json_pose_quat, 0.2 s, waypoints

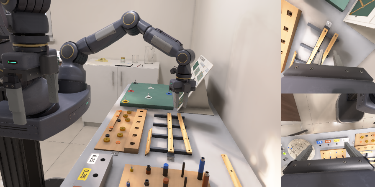R 268 -421 255, 0 0 -100, 0 100 0, 110. L 616 99 90, 0 0 -100, 90 43 0, 32. Base. Camera 538 -801 430, -12 94 -31, 99 13 4
{"right": {"position": [0.268, -0.421, 0.255], "rotation": [0.001, 0.000, -1.000, 0.000], "gripper": 0.110}, "left": {"position": [0.616, 0.099, 0.090], "rotation": [0.001, -0.534, -0.845, 0.000], "gripper": 0.032}, "base": [0.000, 0.000, 0.000]}

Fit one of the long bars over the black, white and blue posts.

{"left": {"position": [0.627, 0.013, 0.080], "rotation": [0.000, -0.637, -0.771, -0.003]}, "base": [0.000, 0.000, 0.001]}
